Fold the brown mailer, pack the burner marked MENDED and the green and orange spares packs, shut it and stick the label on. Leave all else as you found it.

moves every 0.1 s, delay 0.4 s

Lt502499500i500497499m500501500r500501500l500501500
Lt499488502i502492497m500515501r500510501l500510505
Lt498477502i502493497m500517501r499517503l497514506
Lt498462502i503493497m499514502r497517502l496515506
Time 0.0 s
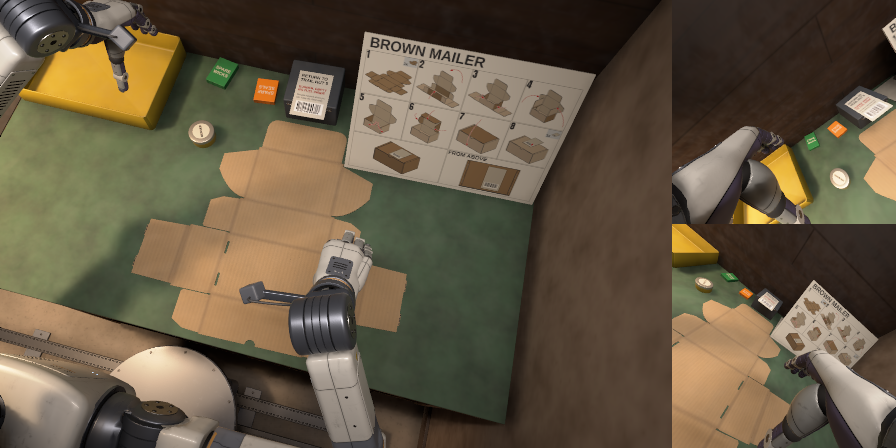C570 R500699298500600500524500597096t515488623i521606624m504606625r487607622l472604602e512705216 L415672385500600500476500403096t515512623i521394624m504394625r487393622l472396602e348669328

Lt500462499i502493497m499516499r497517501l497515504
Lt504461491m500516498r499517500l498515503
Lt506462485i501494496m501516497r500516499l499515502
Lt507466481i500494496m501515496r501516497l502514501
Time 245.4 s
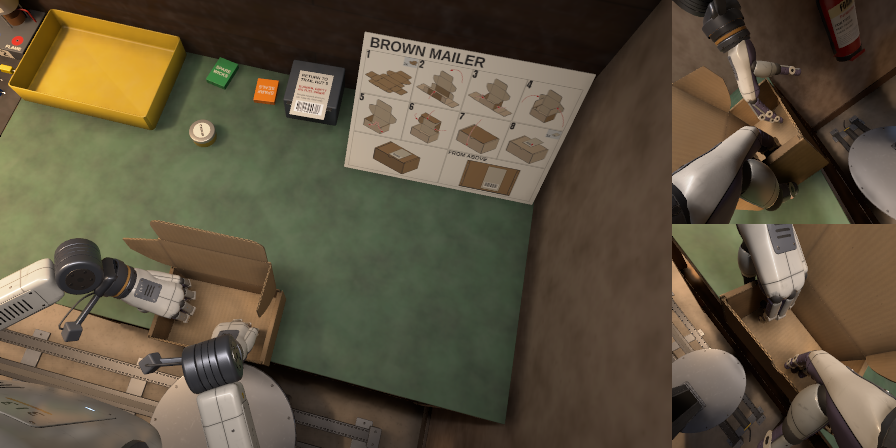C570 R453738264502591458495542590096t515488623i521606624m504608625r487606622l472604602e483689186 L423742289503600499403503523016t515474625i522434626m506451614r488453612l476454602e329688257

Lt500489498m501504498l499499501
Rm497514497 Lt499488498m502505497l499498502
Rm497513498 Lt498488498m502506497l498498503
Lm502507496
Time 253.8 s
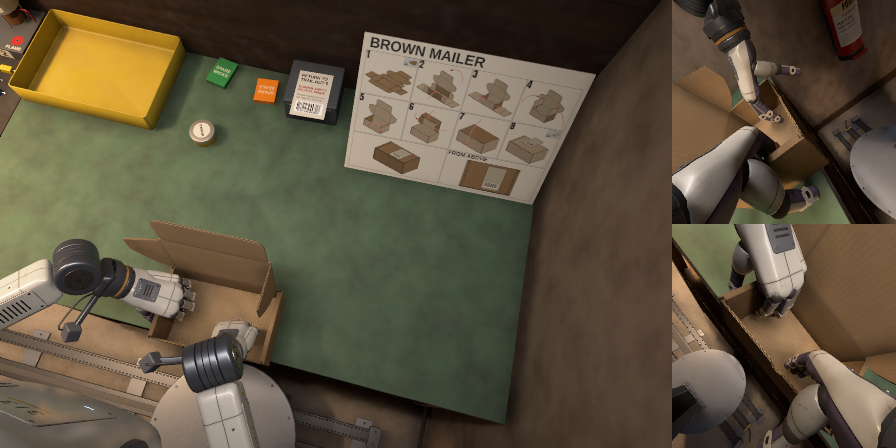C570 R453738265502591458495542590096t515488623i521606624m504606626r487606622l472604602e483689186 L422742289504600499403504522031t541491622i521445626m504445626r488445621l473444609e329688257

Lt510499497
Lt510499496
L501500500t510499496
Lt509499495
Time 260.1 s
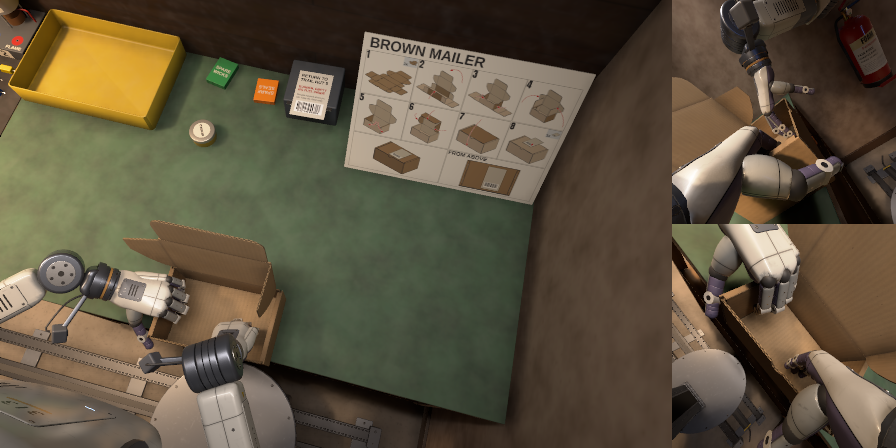C570 R453738265502591458495542590096t515488623i521606624m504607625r487606622l472604602e483689186 L425740288537593492409537518008t584483603i520460614m505460611r490459609l478456600e323685252

Lm501502499r500502498
Lr500502498l501501498
Lm501502500
Rm497511500 Lm500502501r500501500l501501500
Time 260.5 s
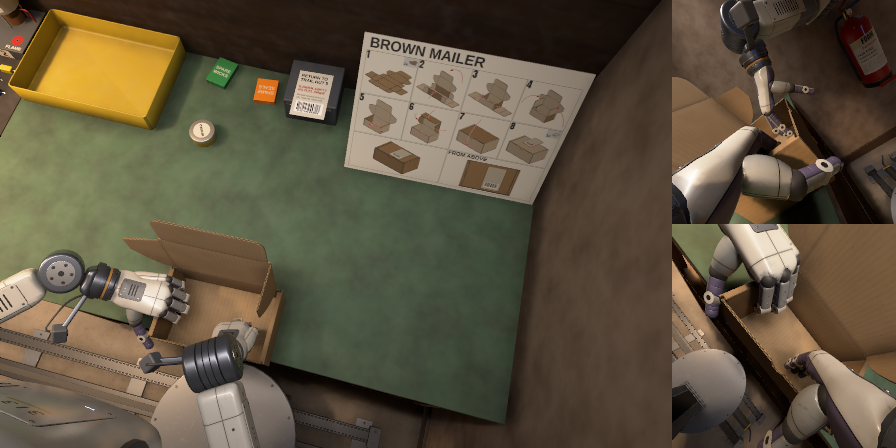C570 R453738265502591458495543590096t515488623i521606624m504607625r487606622l472604602e483689186 L425740288537593492409537518009t584483603i520460614m505459609r490460609l479457600e323685252

Lm500501501l500500501
Lm500500501r500500501l500500502
Rm497511499 Lm500499500l499500502
Lm500498499
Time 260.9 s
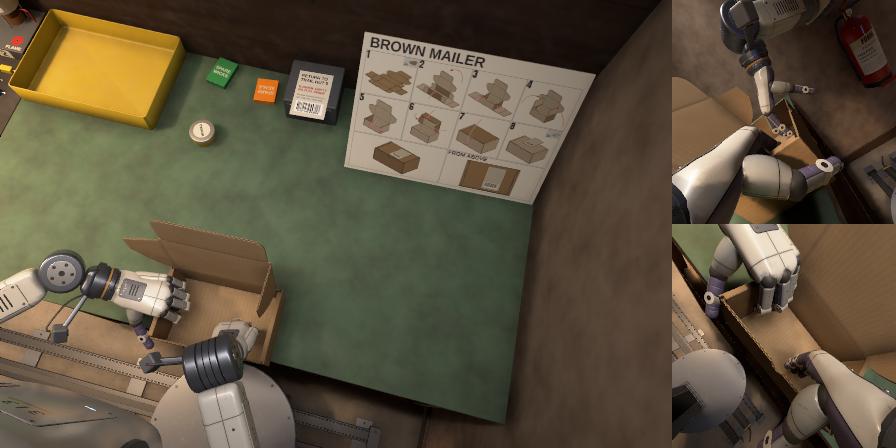C570 R453738265502591458495543590096t515488623i521606624m504607625r487606622l472604602e483689186 L425740288537593492409537519008t584483603i520460614m506461609r490460608l479457598e323685252

Lm500498498r500499500l500500499
L500502501m500499498r500499499
L498505501l501500498
Rm498511498 L497508502m500501501r500501498l501500498
L497510502m500503502l501501498
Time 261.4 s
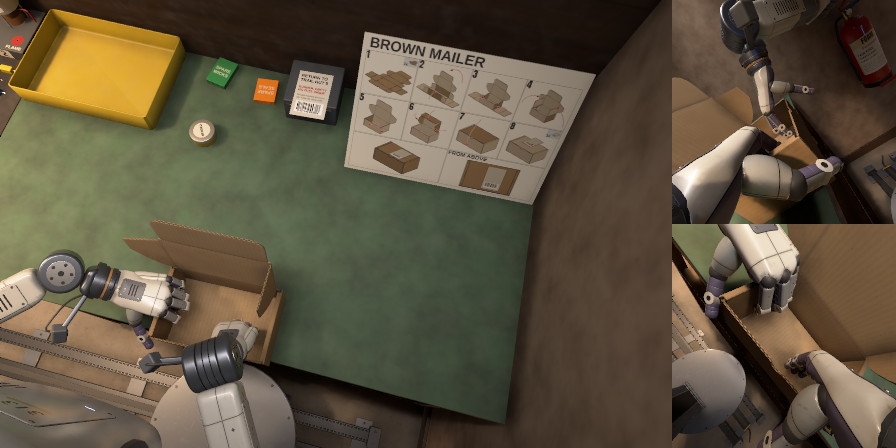C570 R453738265502591458495542590096t515488623i521606624m504606626r487606622l472604602e483689186 L425740288537593492409537519008t584483603i520460614m505460610r490460609l478457601e323685252

L497511503i500501499m500505501r500503499l500503498
L497511502m500505500r501505499l501504499
Rm497510499 L497510502500499500500i499502498m499505497r501506499l501504499
L497510502m499504495l502505499
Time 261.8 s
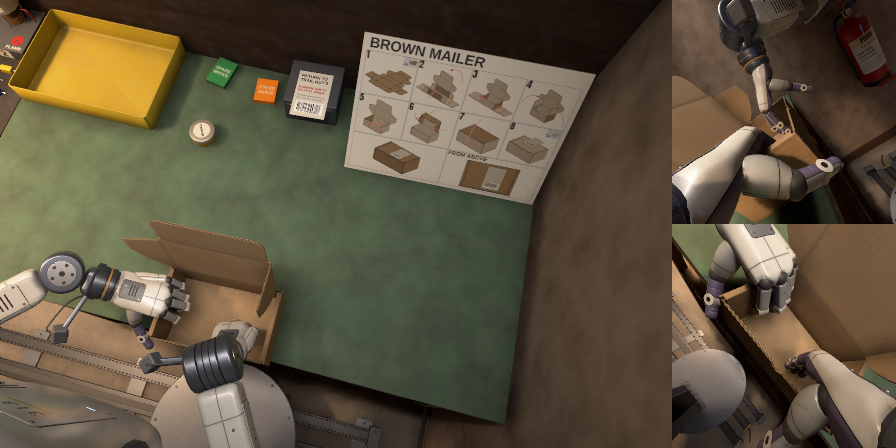C570 R453738265502591458495542590096t515488623i521606624m504607625r487606622l472604602e483689186 L425742288537593492409537519009t584483603i520460614m505458610r490458608l479455599e323685252

L496512502m499502495
L496514502i500501500m500500496r501503497l501503500
L495515502i500500501m501498497r500502496l500501499
Rm497509500 L495514502i500499502r500499497l499499499
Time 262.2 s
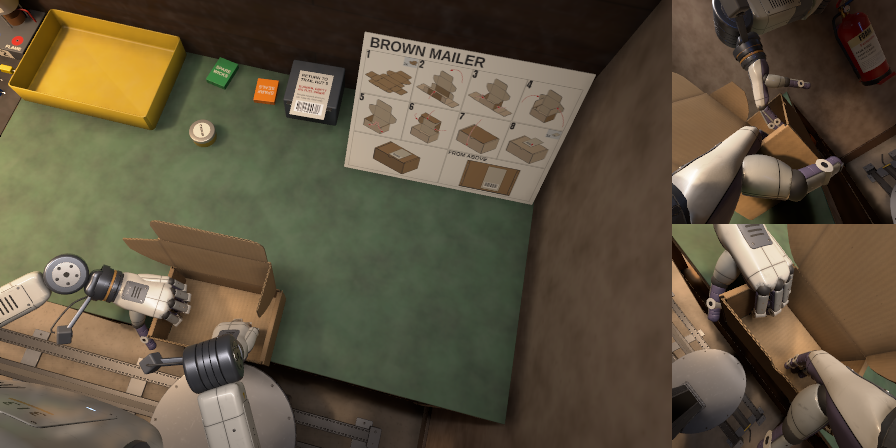C570 R454738264502591458495542590096t515488623i521606624m504607625r487606622l472604602e483689186 L425745288537593493409538519007t584483603i520461613m505461611r490461609l479457599e324686252

Rm497508500 Li500499501m500498500r500497498l498497499
Lm500499502l497496500
Lm500501502r500500501l501500500
Lr500503502
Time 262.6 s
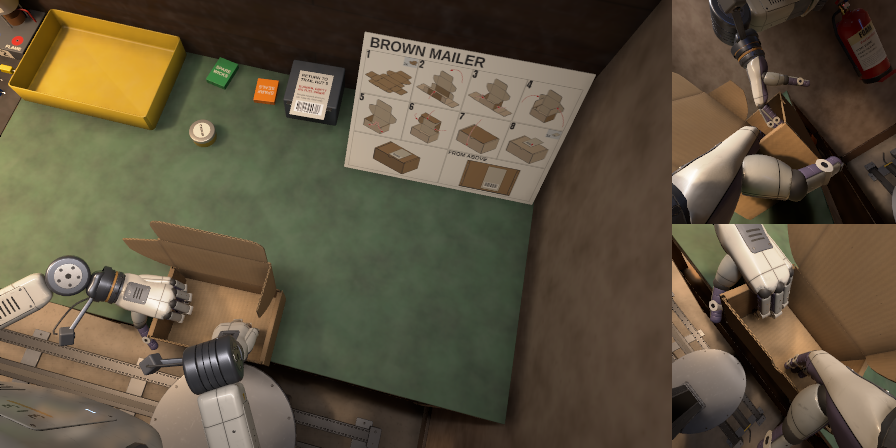C570 R454738264502591458495542591096t515488623i521606624m504608625r487606622l472604602e483689186 L425746288537593494409537519008t584483603i520462613m505460608r490461608l479458599e325686252

Rm497508500 Lr500504501l502502500
Lr500504501
Ll500501500
Rm496507500 Lm500501500r500502499
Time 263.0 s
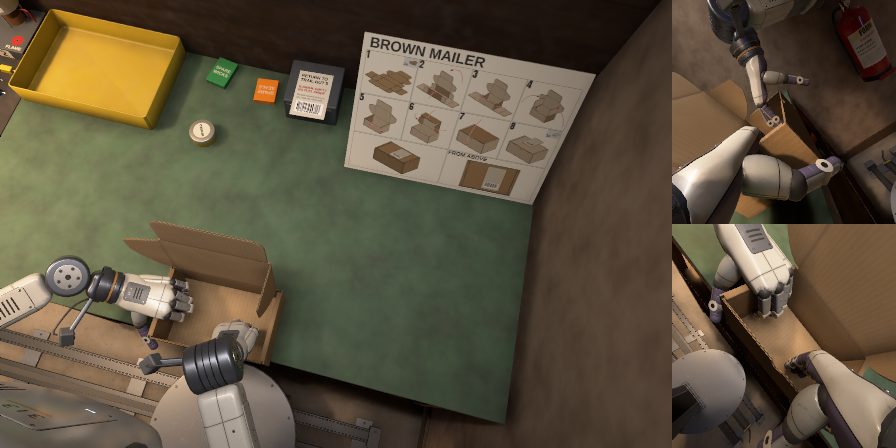C570 R453738264502591458495542591096t515488623i521606624m504607625r487606622l472604602e483689186 L425746288536593495409536519009t584483603i520461614m505458610r490459608l478456599e325686252

Lr500501496l500502499
L495514501m499502499r500498498
L495515502r499496499
L495516502m500500499r500500499l501500500
Lr500501500
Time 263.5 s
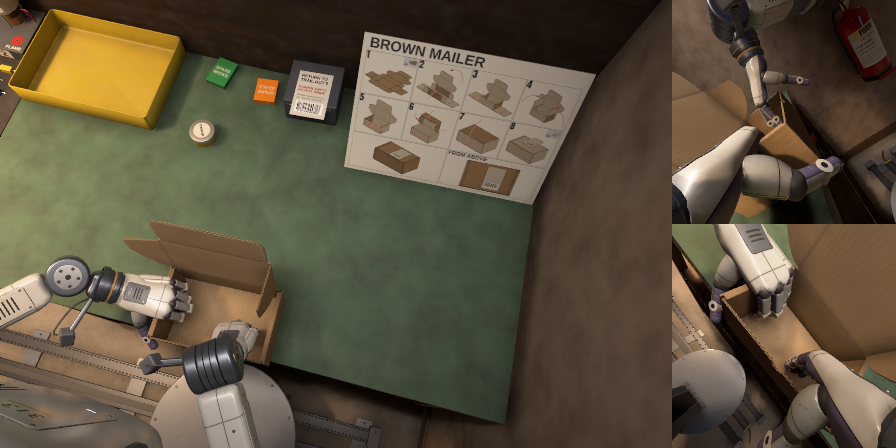C570 R453738264502591458495542591096t515488623i521606624m504607625r487606622l472604602e483689186 L425746288536593495409536519008t584483603i520461614m505460610r490461610l478457600e325686252

hold
Rm497506501 Ll501500499
Lr500501500l501500498
Rm497506501
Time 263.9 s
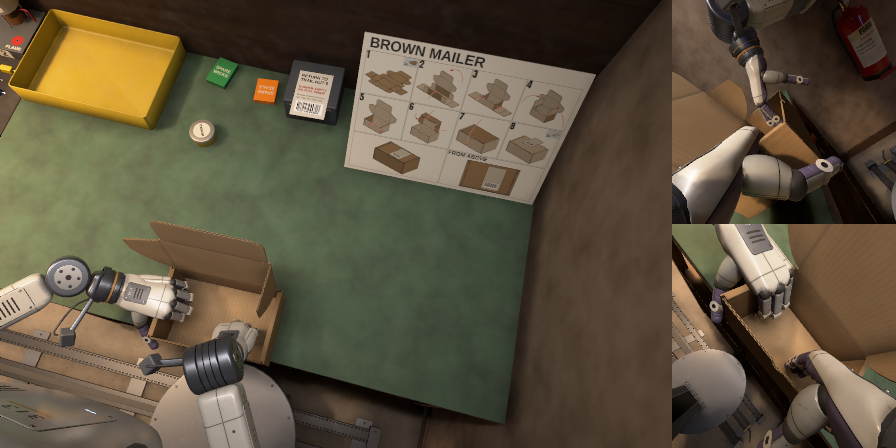C570 R453738264502591458495542591096t515488623i521606624m504608625r487606622l472604602e483689186 L425746288536593496409536519008t584483603i520461614m505460610r489459608l478457600e325686252

Lm500500501r500502499
Rm497506500 Lm500501501
Ll500501501
Li500499499r500501498l500501502
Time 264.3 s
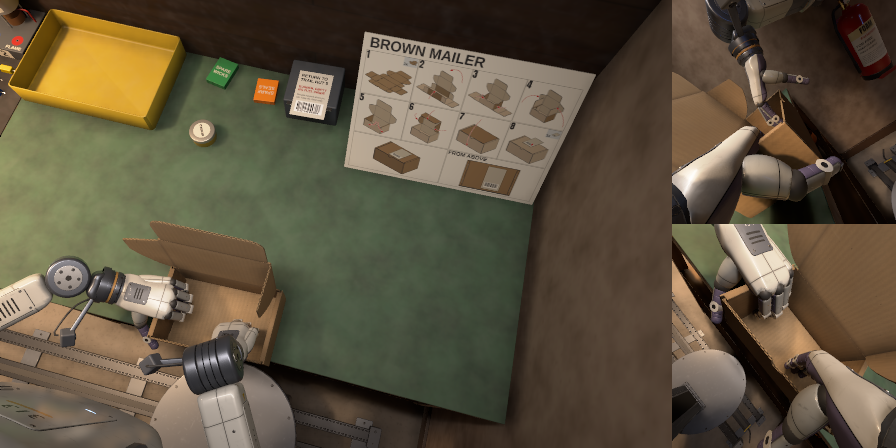C570 R453738264502591458495542591096t515488623i521606624m504607625r487606622l472604602e483689186 L425746288536593496409536519008t584483603i520461614m505460609r490460609l479457599e325686252

Rm497505500 Lm500500499l501502501
Lm500500498r500500498l501502501
hold
hold
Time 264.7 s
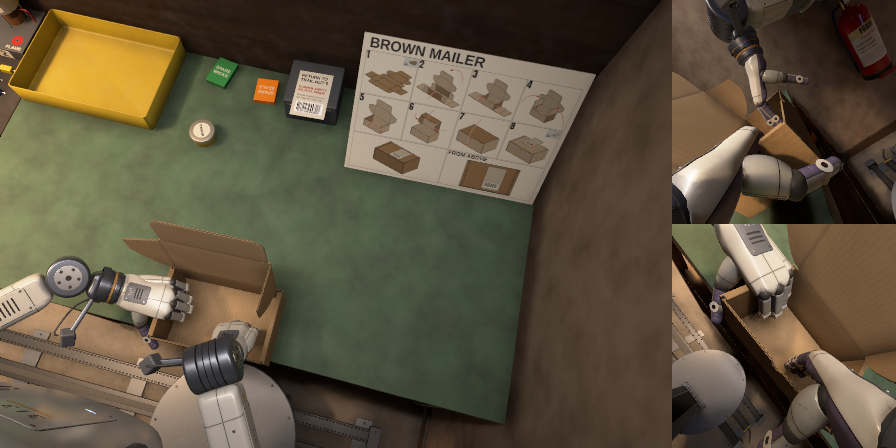C570 R453738264502591458495542591096t515488623i521606624m504607626r487606622l472604602e483689186 L425746288536593496409536519008t584483603i520461614m505460611r490460609l478457599e325686252

hold
Li500501501m500500501r500501501l500499498
Lr500501502l499495500
Rm497504500 Lm500501501r500501502l499494500
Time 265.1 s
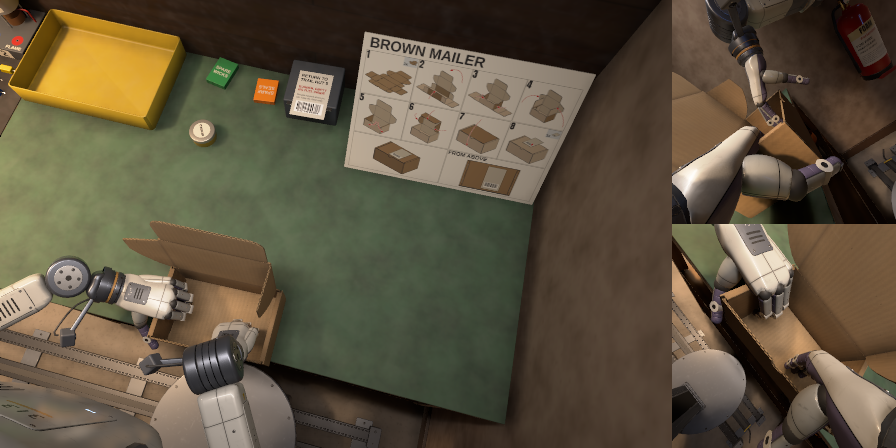C570 R453738264502591458495542591096t515488623i521606624m504607625r487606622l472604602e483689186 L425746288536593496409536519009t584483603i520460613m505460609r489459607l478458601e325686252

Lr500501502l500496499
Lr500501500l501501499
Lm500500499r500501499l502503499
Li500499500m500500498r500500498l502503500
Rm497503501 Li500499499m501500497r500500497
Lr500499497
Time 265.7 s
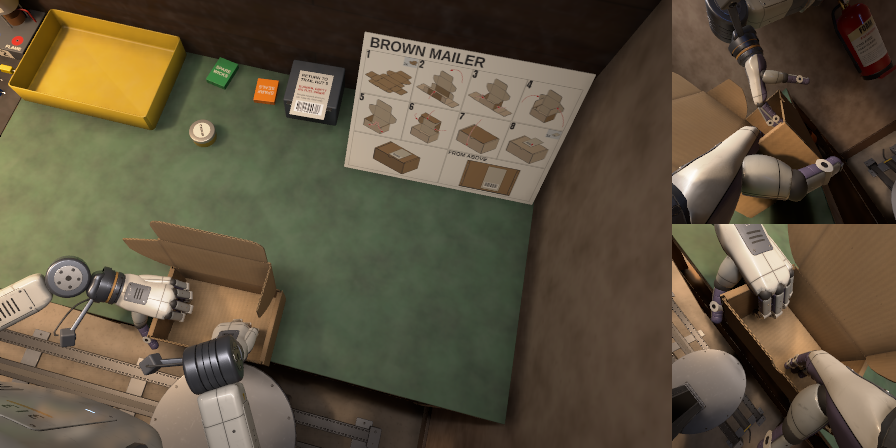C570 R453738264502591458495542591096t515488623i521606624m504607625r487606622l472604602e483689186 L425746288536593496408536519008t584483603i520461614m505460611r489460610l476453600e325686252

Lr500500497l502501499
Li500500501
Rm497503502 Lm500501501r500502500l502502499
Lm499501502r500502501
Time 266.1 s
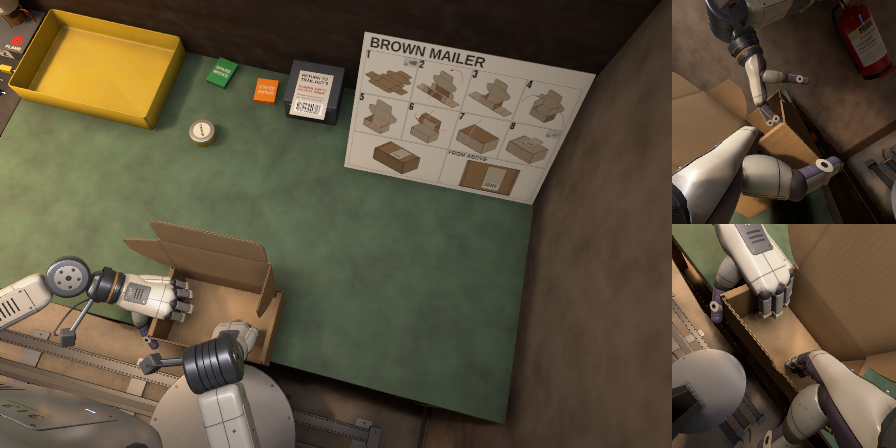C570 R453738264502591458494542591096t515488623i521606624m504607625r487606622l472604602e483689186 L425746288536593496408536519008t584483603i520460614m505460609r489460609l477456600e325686252

Lm499501503r500501502l502502499
Rm497503501 Lm499501503r500501502
Ll501501499
Rm497503501 Li500496504m500493507r499495505l499495504
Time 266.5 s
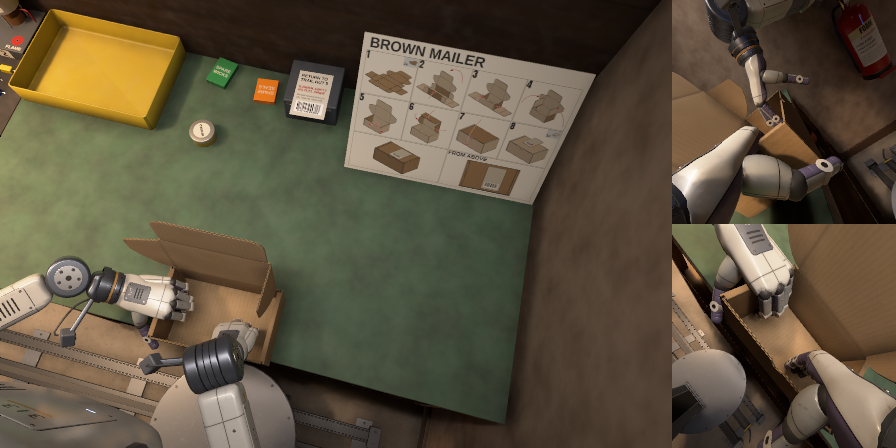C570 R453738264502591458494542591096t515488623i521606624m504607625r487606622l472604602e483689186 L425746288536593496409536519008t584483603i520460614m506460608r490459607l478457599e325686252

Li500486507m500487509r499487508l500488506
Li500486507m500487508r499487508l499488505
Li500486507m499487506r501487506l500487504
Li500485506m498486507r502488503l500487503
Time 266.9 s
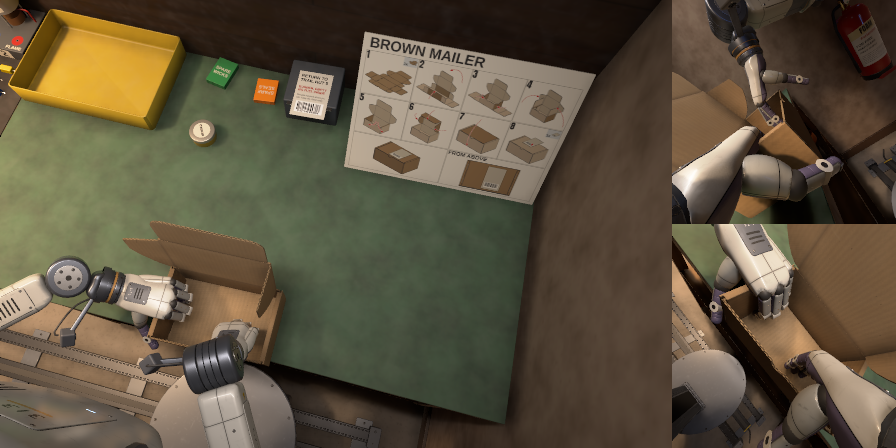C570 R453738264502591458494542591096t515488623i521606624m504607625r487606622l472604602e483689186 L425746288536593496409536519008t584483603i520460614m505461612r490460610l479457599e325686252

Li500485506m498485507r501489502l500487503
Li500485505m498485506r501492501l500490502
Li499484504m499485505l500494501
Li499484503m500484505
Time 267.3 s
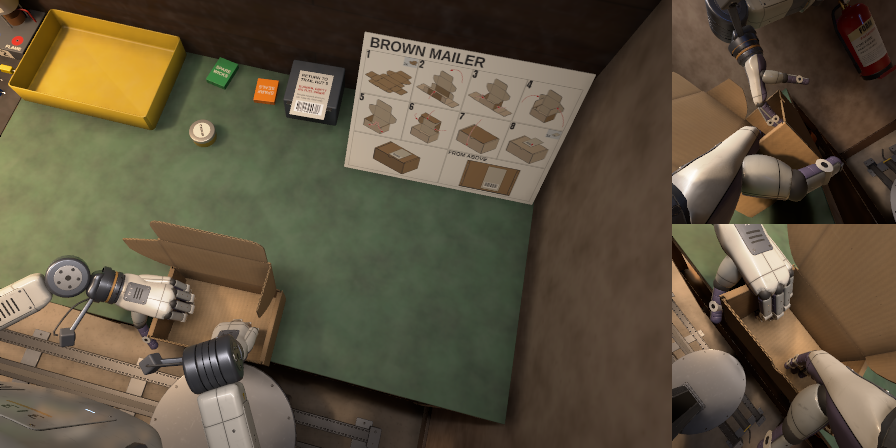C570 R453738264502591458495542591096t515488623i521606624m504607625r487606622l472604602e483689186 L425746288535593496408535518017t584483603i520453618m505449620r489446619l477445605e325686252

Rm497502500 Li500484502m501484504
L495515501i501484501m502485503
Li501484500m501498500r499499500l499500500
Li501486500m500507498r498499501l498500500
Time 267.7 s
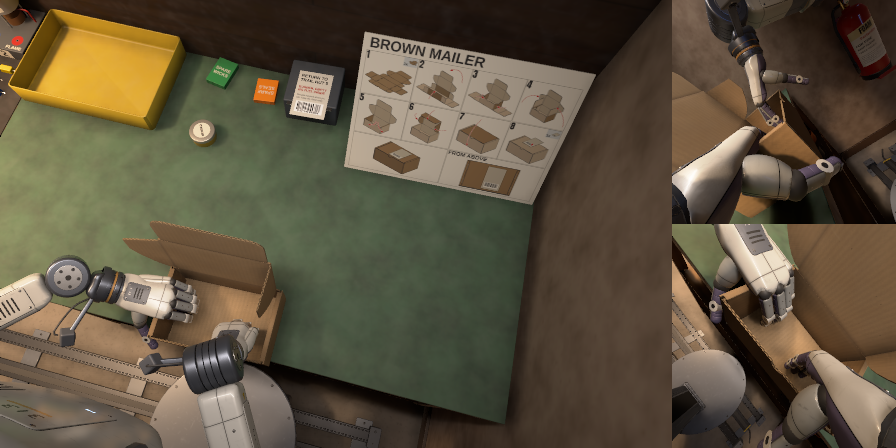C570 R453738264502591458495542591096t515488623i521606624m504607625r487606622l472604602e483689186 L425746288535593496408536519031t584484603i520436624m503438624r490435621l477431609e325686252

Li501490499m499511497r498498501l497500500
Rm497502502 Li501493500m499508498
Li500494500r499499500l498500500
Li500496500
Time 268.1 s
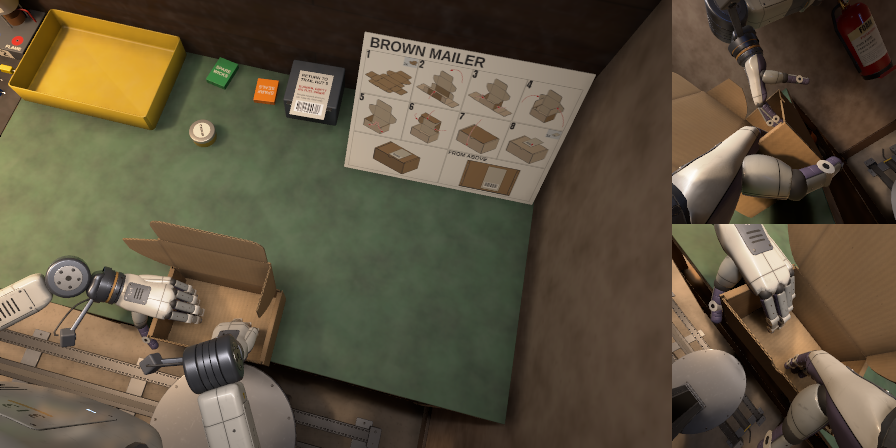C570 R453738264502591458494542591096t515488623i521606624m504607624r487606622l472604602e483689186 L425746288536593496408536519051t584484603i520415626m505421628r490434621l476430609e325686252

Li500497500
hold
L495514501
L496507500
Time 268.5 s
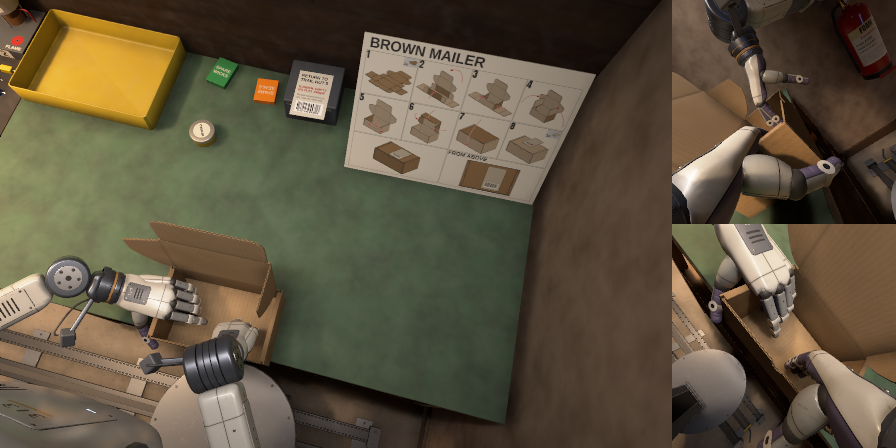C570 R453738264502591458494542591096t515488623i521606624m504607625r487606622l472604602e483689187 L425746288535593496408536519051t584484603i521402626m504432625r488432621l472430609e325686252

L497499500496502498500
L499494498497506499500
L500490496498510499500
Rm498504501 L501488494499513500500
L502490493500515501500e505501514
L502494496500510501500
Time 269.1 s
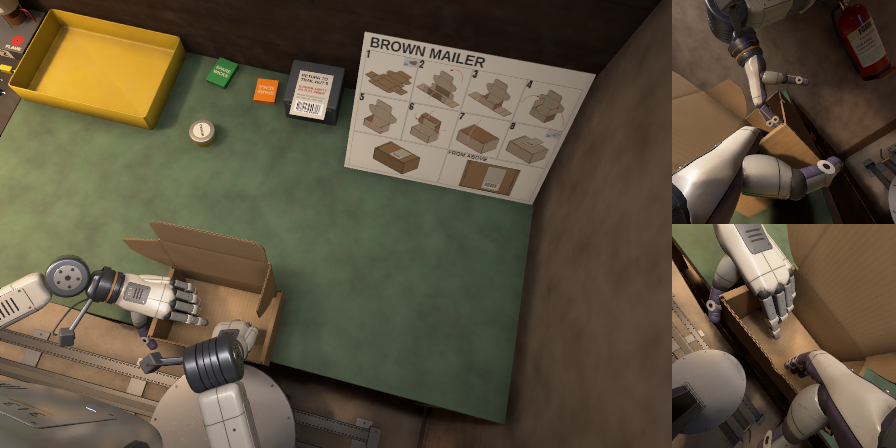C570 R453738265502591458494542591096t515488623i521606624m504606625r487606622l472604602e483689187 L425745288535594494408535519052t584484603i521400626m504432625r488432621l472430609e324686252

Rm498504501
Rm498505501
hold
hold
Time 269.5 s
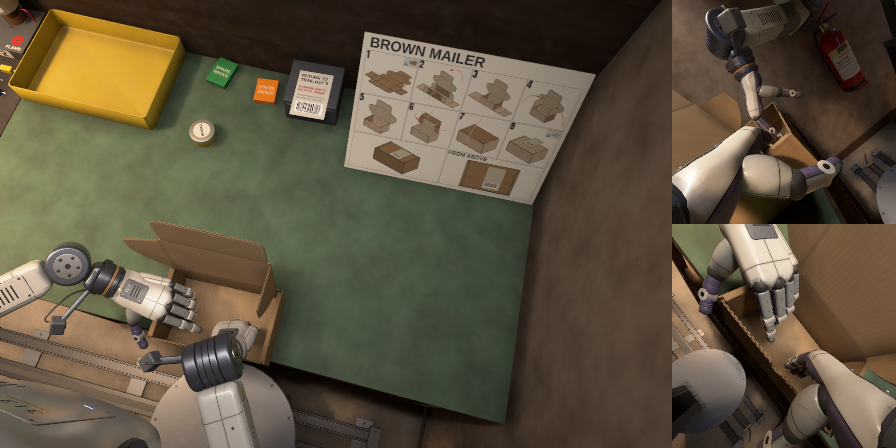C570 R453738265502591458495543590096t515488623i521606624m504605625r487606622l472604602e483689187 L424741285532594488413534534052t584484603i521400626m504432625r488432621l472430609e325686258

hold
Rm498506500
L501501500
hold
